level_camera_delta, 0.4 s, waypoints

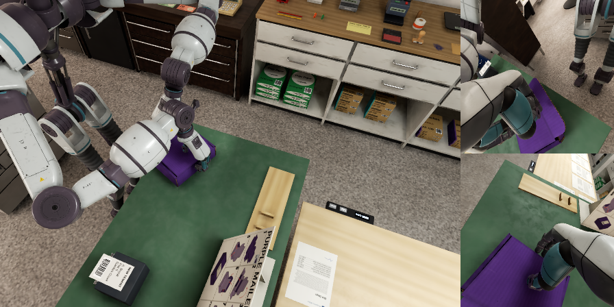R -124 961 686, -30 92 24, 72 39 -58, 60, tips 22 18 154, 30 98 154, 5 98 155. L -206 896 785, 25 96 14, 68 -28 68, 0, tips 29 -54 100, 26 -60 154, 8 -54 93. Base. Camera 1879, 2 81 59, 100 -3 0

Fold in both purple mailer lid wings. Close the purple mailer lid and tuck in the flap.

R500501500500500500499t499500500i500500500m500500500 L479506498489525517500t500500500i500500500m500500500 B500500500
